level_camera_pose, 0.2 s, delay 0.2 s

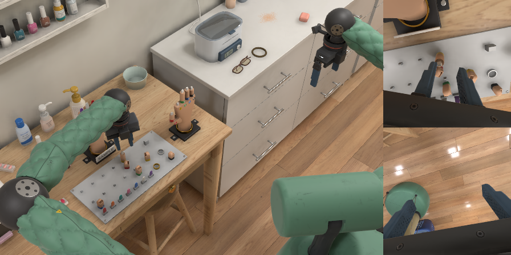R 457 1046 1207, 0 100 0, 73 0 68, 110. L -219 1231 1052, 2 100 4, 92 -3 39, 34. Base. Camera 1313, 1 74 68, 100 -1 0
R614762552500600500573500568110 L445808513502600504592497539034 B500500500

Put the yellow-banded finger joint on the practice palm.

L443810511500600500589499546034
